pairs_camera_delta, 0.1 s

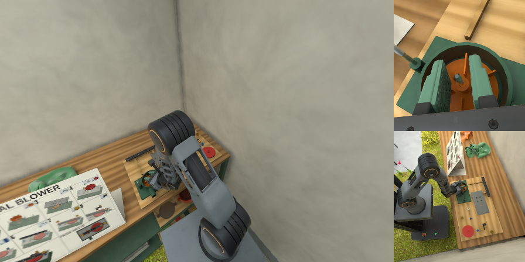R -255 252 715, -80 14 58, 39 -62 68, 25. Base. Camera 737, 0 -74 -67

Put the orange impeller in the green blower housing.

position x=+0 y=+0 z=+0 rotation rx=-0.1 ry=-0.1 rz=+0.1 grip=-1 | base forward=+0 left=+0 turn_left=+0.0
